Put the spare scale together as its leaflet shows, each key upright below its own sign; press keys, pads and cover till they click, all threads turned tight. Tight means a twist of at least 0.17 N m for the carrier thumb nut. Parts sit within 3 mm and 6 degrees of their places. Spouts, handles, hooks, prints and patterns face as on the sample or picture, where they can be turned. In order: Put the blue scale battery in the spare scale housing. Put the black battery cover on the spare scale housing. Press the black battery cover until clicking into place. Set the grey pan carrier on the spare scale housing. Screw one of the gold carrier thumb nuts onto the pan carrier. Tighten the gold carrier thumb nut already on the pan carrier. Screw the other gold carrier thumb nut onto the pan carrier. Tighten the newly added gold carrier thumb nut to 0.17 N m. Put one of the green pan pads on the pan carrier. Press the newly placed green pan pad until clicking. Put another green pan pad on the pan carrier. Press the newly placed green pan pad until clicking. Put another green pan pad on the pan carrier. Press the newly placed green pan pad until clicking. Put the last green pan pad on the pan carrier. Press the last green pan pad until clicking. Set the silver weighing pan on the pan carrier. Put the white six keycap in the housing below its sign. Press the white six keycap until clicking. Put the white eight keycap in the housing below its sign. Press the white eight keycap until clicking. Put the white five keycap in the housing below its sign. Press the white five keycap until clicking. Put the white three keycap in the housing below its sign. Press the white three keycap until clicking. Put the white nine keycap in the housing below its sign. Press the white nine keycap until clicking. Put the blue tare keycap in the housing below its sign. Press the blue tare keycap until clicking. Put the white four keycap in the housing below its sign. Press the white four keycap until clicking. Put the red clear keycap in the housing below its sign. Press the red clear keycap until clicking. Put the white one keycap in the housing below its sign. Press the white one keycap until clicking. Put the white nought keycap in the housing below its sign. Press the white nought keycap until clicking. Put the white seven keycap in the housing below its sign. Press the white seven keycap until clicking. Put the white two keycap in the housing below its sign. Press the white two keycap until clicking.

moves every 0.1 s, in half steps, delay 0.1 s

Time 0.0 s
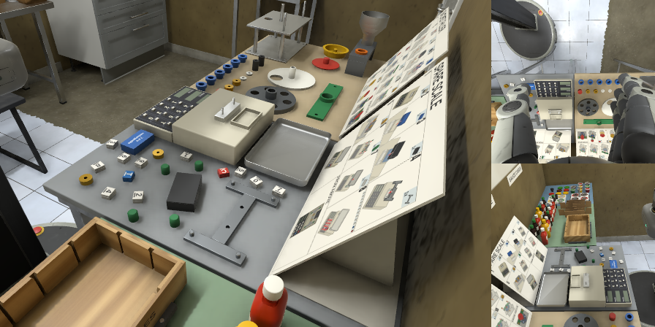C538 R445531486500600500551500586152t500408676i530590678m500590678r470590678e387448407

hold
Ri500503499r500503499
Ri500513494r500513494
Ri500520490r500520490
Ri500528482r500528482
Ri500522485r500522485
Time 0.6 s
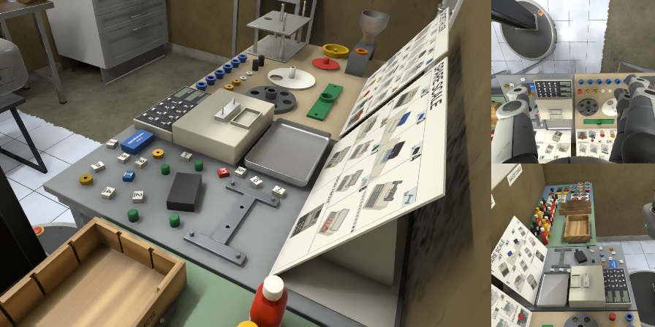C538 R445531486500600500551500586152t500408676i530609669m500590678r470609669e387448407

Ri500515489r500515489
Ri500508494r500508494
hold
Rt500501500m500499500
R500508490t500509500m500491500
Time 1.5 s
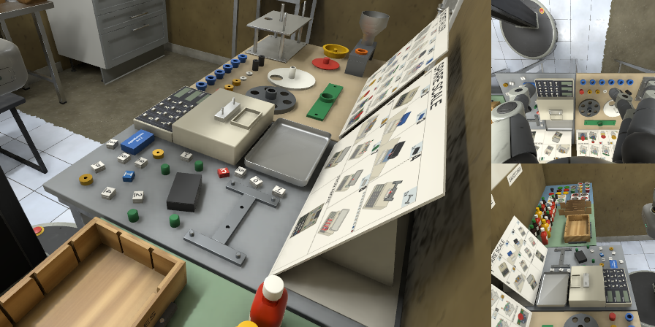C538 R445537480500600500546500589135t500419676i530625657m500577679r470625657e384447404

R501546447500470500500t500507500m500489500
R501546447500464500500t500507500m500488500
R501546447500464500500t500507500m500488500
R501546447500464500500t500507500m500488500
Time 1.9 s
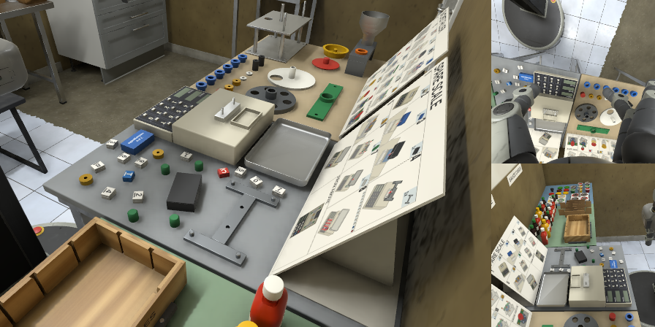C538 R445547469500600500523500597113t500427676i530625657m500564678r470625657e381445400

R501546445500464500500t500508500m500488500
R501546447500464500500t500508499m500488499
R501546447498462500500t500509499m500488494
R501546447498464500500t500510500m500488489
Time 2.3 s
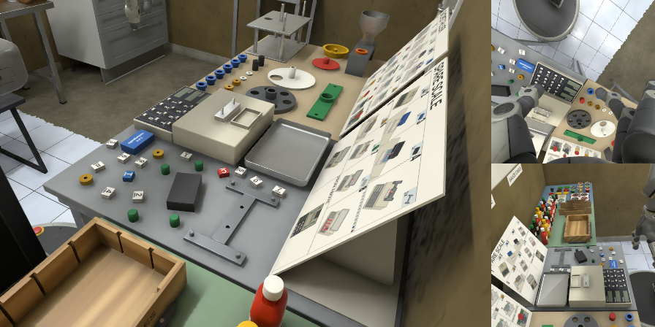C538 R446558457500600500495500600090t500436676i530625657m500549677r470625657e380445397

R501546447500464500500t500510500m500487484
R501546447500464500500t500510500m500489487
R501546447500464498500t500510499m500496492
R501546447500464498500t500512493m500497498
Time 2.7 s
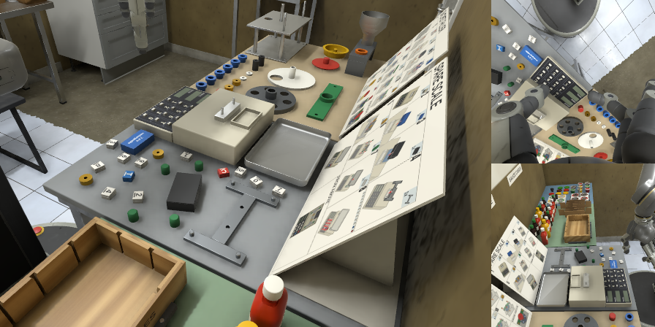C538 R446568445500600500467500594063t500446676i530625657m500533661r470625657e381445394

R499546447500464500500t500512488m500499500
R501548447498462500500t500513483
R503546448498462500500t500510490m500499500
R501546449500464500500t500507499i500498502m500490496r500498502
